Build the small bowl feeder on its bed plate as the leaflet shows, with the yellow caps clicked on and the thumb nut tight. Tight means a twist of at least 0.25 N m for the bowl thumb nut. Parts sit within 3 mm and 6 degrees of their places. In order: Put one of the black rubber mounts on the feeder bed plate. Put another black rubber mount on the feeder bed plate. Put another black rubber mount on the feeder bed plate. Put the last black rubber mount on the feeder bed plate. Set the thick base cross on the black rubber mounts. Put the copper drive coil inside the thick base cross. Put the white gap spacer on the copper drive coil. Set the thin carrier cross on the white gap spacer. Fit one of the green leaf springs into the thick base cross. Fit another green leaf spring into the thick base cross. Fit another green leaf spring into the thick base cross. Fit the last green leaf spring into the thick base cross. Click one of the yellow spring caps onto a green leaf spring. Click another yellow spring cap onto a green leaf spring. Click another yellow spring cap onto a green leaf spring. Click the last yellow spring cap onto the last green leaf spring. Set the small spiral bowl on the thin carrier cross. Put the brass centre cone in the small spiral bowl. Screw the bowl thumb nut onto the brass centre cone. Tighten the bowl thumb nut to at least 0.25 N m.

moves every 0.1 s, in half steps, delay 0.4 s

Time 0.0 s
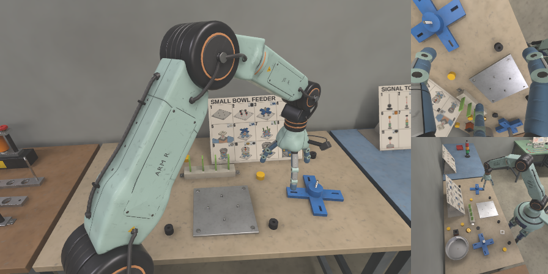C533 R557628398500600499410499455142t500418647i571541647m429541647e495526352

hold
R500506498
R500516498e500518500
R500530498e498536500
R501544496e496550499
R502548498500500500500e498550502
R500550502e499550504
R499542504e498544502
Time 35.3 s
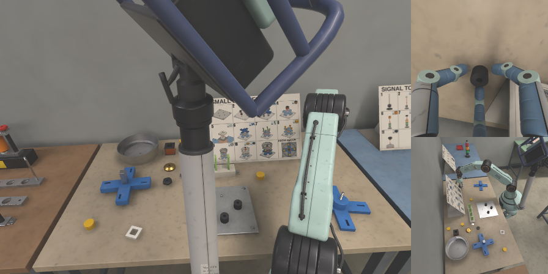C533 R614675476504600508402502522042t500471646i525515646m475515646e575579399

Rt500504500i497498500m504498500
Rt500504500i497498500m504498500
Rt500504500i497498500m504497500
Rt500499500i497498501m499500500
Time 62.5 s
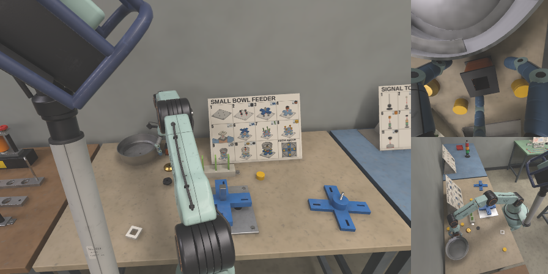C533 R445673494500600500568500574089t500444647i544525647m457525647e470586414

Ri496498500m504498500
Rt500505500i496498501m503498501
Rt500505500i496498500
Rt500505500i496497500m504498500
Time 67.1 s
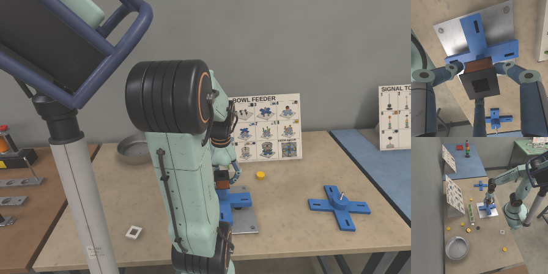C533 R505641401501600499567500574052t500462647i529517646m473516646e486534329

R502502500
R500508500
R500516500
R500528500
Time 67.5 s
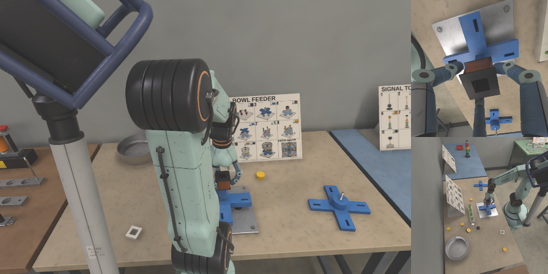C533 R506643401500600499567501574052t500462647i529517646m473516646e486534331

R500536500
R500542500
R500542500
R500542498
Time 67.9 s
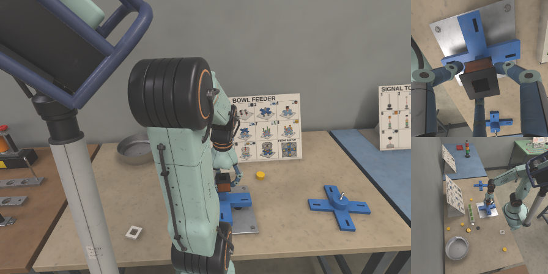C533 R506646402500600500567501574052t500462647i529516646m473516646e486534332

R500536500
R500520500
R500504500
hold
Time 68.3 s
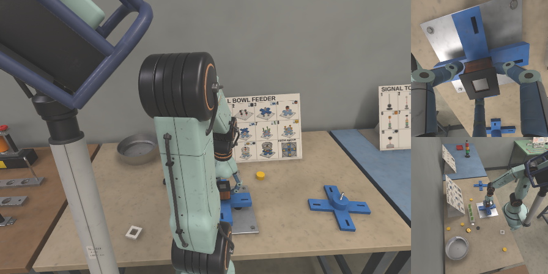C533 R506655401500600499567501574052t500462647i529516646m473516646e488534339

hold
R500500500t500506499i492495498m507495498
Rt500501500i500500501m501500500
Rt500498500i502501500m498501500
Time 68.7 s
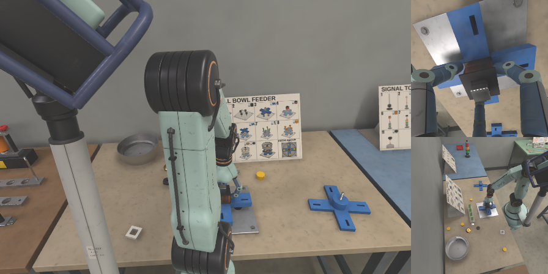C533 R506659401500600500567501574052t500462647i529517646m473516646e489534343

Rt500496500i503502500m497502500
Rt500490499i510506499m488507499
Rt500490500i511506500m488507500
Rt500497500i507504500m491505500
hold
Rm499500500
hold
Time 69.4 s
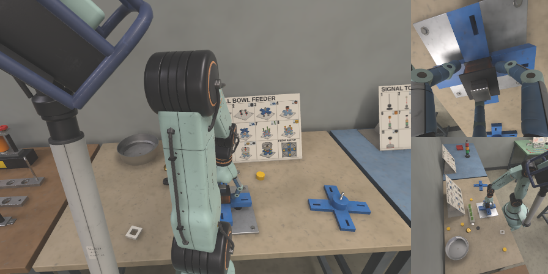C533 R506659401500600500567501574064t500456647i534519647m468519647e489534343

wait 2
R500486500
R500466500
R500442498
R500420498
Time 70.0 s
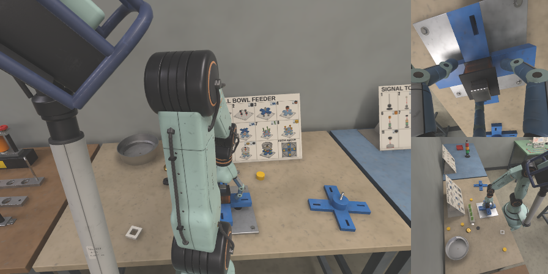C533 R506659401500600500567501574077t500453647i540523647m459523647e489534343

R500420500
R500438500500500500500
R500462500
R500484500
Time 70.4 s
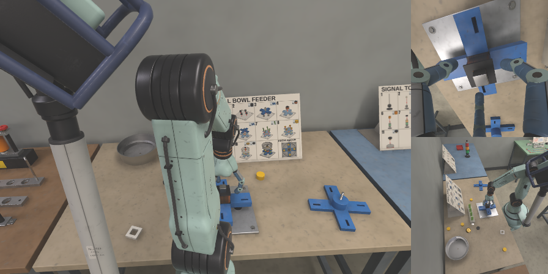C533 R506650401500600500567500574077t500453647i540523647m459523647e488534337

hold
hold
hold
B496501500
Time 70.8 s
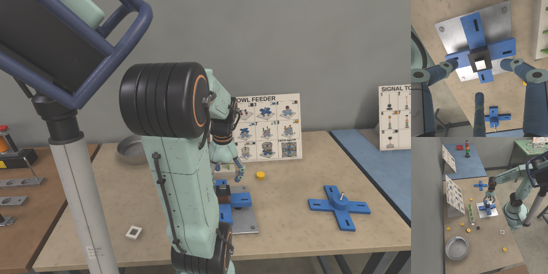C533 R506638401500600500567500574077t500453647i540523647m459523647e485534327

B485506500
B471513500
B459518500
B452521500
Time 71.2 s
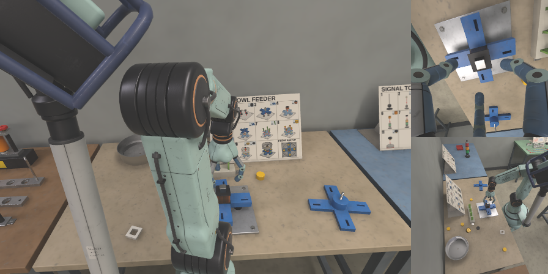C533 R506638401500600500567500574077t500453647i540523647m459523647e485534328

B451521500
B457519500
B468514500
B484507500
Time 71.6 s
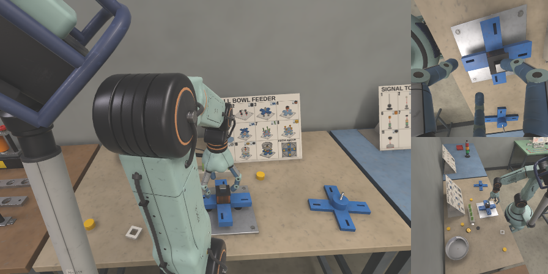C533 R501638388500600500567500574077t500453647i540523647m459523647e481534317

hold
hold
hold
hold
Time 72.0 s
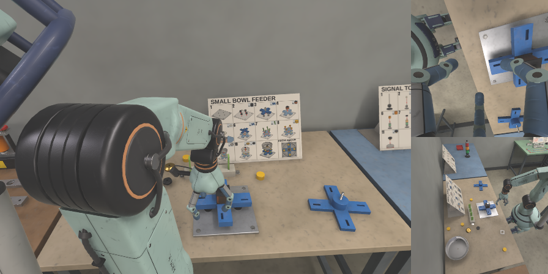C533 R494638370500600500567500574077t500453647i540523647m459523647e473534298

hold
hold
R498502502t500501500i499499500m501499500
R482508501500502500500t500505500i496498500m504497500
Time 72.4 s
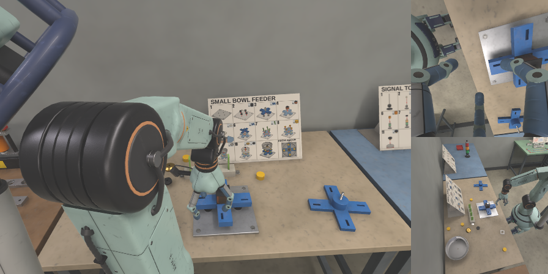C533 R494638371500600500567500574077t500453647i540523647m459523647e473534297

R461516503500506500500
R436524507500510500500t500501500i499500500m501500500
R419530509500512502500t500507499i490494498m510495498
R410534507500514502500t500501500i499499500m501500500
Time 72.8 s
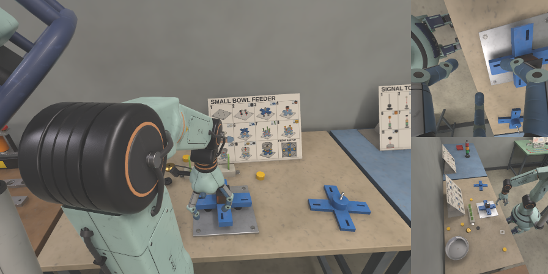C533 R494638371500600500567500574076t500453647i540523647m460523647e473534297

R405536508500514502500t500508499i491494498m509495498
R403538510502514502500t500499501i503502501m497501501
R403538510502516502500t500498500
R405538508500516502500
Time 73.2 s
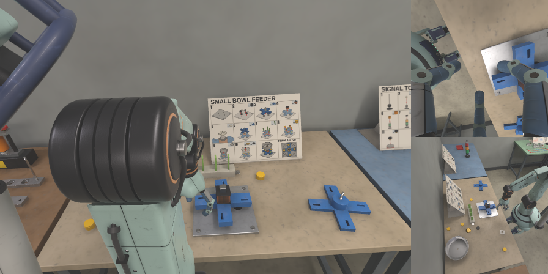C533 R479644372500600500573500569062t500460646i533519646m466519646e479534299

R403538510500514502500t500499500i502501500
R403538510499514504500
R405536508501514504500
R409534509502514502500
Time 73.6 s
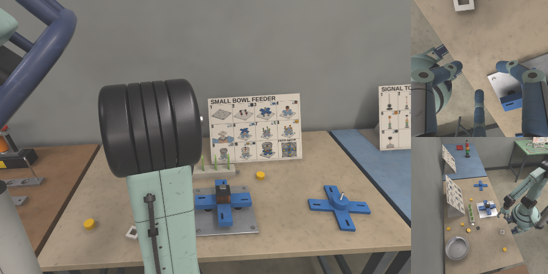C533 R459652374501600500580499560064t500460647i534520647m465520647e483534309

R417534508500512502500
R442532506500508502500
R469528503500506502500
R488518500
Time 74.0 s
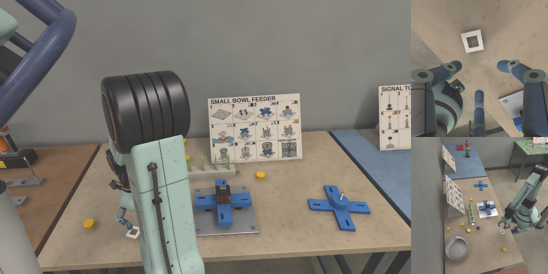C533 R439660376501600500586499552065t500459647i535520647m464520647e477536324

hold
hold
hold
hold
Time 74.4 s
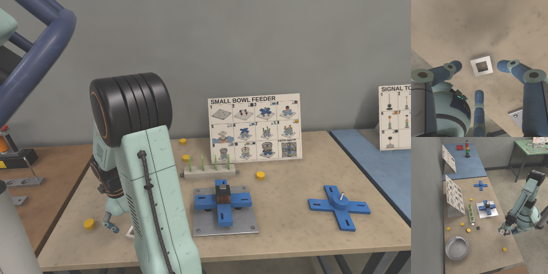C533 R428666377501600500588499547065t500459647i535520647m464520647e469540334

hold
R502500502
hold
R500500502
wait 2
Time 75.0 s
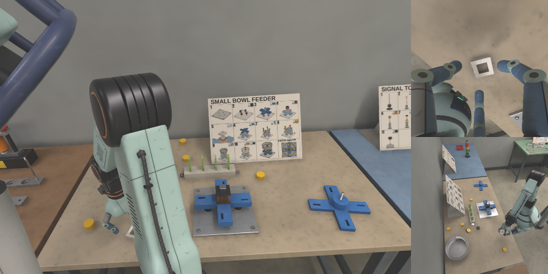C533 R428667377500600500588500547065t500459647i535520647m464520647e468540334

R502520498502498500500
R505542497
R502548498500498502500
R500540500
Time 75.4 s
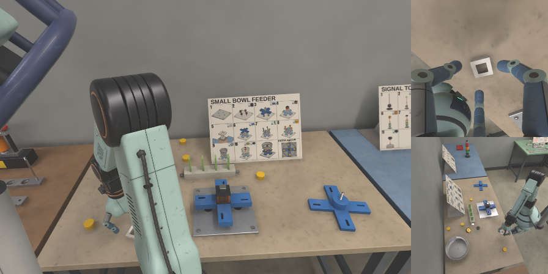C533 R428667378500600500589500547065t500459647i535520647m464520647e468540335

R500524500
hold
Rm500501500
hold
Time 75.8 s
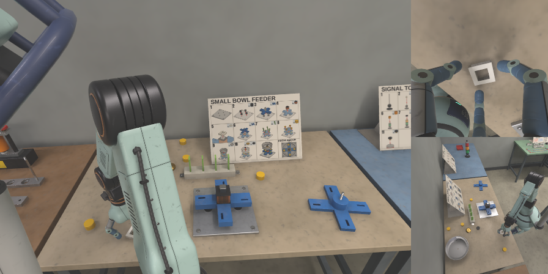C533 R428675377500600500588500548065t500459647i536520647m464520647e466542338

Rt500506500i495497500m505498500
Rt500512500i490494500m510495501
Rt500512500i490494500
Rt500512500i489494500m510494500
Rt500501500i498499500m504497500
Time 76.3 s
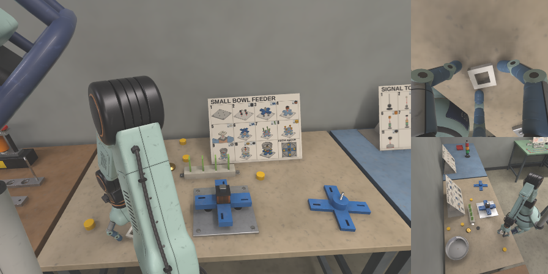C533 R428676377500600500588500548065t500459647i535520647m464520646e464543340

Rt500502498i497499498m505497498
Rt500506497i493496497m509494497
Rt500509497i490495496m513492496
Rt500509497m512493497
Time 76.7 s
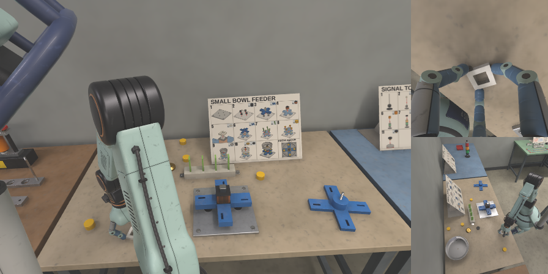C533 R429676377500600500588500548046t500472647i526515647m470517647e464543340

Ri493497498
Ri495498498
Rm511492497
hold
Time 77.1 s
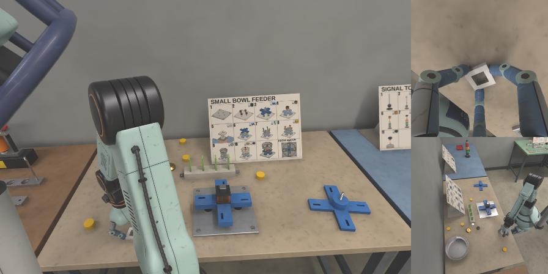C533 R429676377500600500588500548042t500472646i523513645m471517646e464543340

R500500502
R500478500
R500450500
R500420500i495499499m512490496
R504402501
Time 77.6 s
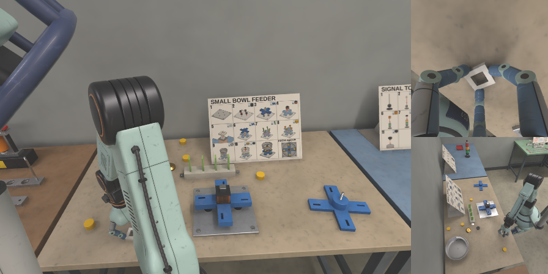C533 R429676377500600500588500548041t500473646i522513645m471517646e464543340

R520394503500498500500
R537398510500496500500m510491496
R564422519498492498500
R589446527498488498500
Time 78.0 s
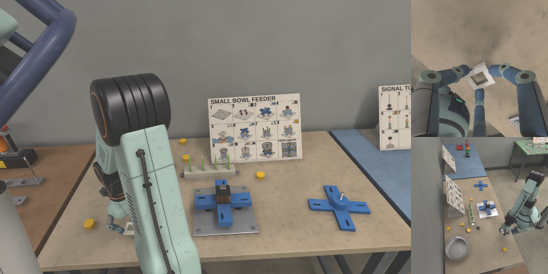C533 R429666378499600500588500548041t500473646i522512645m471517647e469540334

R602472534498488498500
R608490535500488498500
R610500535500486498500i496500499
R610502535500486498500
